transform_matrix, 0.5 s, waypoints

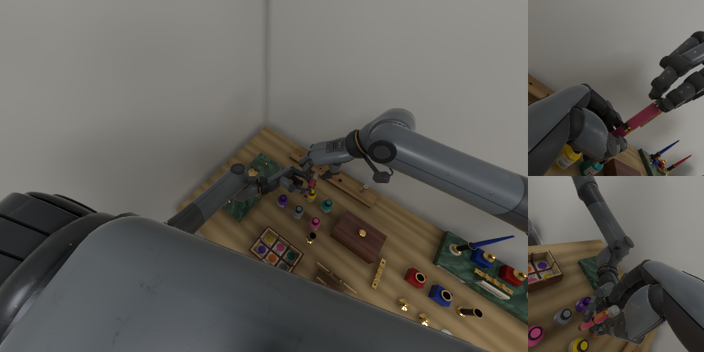R 437 -18 231, 2 0 -100, -12 99 0, 25, tips 16 26 124, 25 67 125, 6 68 125, -13 40 67. L 440 -12 143, -17 -99 -1, -99 17 -1, 8, tips 16 -34 123, 25 -59 125, 6 -59 124, -14 -42 56. Base. Head 20 60. Camera 113 23 729, 47 17 -87, 34 -94 0
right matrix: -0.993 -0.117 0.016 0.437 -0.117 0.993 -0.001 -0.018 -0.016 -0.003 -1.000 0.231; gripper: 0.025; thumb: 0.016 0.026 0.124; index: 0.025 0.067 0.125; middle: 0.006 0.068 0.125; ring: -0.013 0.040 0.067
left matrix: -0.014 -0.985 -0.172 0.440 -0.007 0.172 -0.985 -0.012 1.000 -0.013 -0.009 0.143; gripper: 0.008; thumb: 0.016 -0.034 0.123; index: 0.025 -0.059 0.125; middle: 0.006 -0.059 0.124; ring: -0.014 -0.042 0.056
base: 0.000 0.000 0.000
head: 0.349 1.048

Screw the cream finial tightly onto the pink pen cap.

right matrix: -0.993 -0.115 0.013 0.436 -0.115 0.993 0.003 -0.018 -0.013 0.002 -1.000 0.232; gripper: 0.017; thumb: 0.016 0.031 0.124; index: 0.024 0.062 0.125; middle: 0.006 0.063 0.125
left gripper: 0.000; thumb: 0.019 -0.058 0.114; index: 0.024 -0.044 0.119; middle: 0.006 -0.048 0.119; ring: -0.013 -0.042 0.057
head: 0.347 1.046
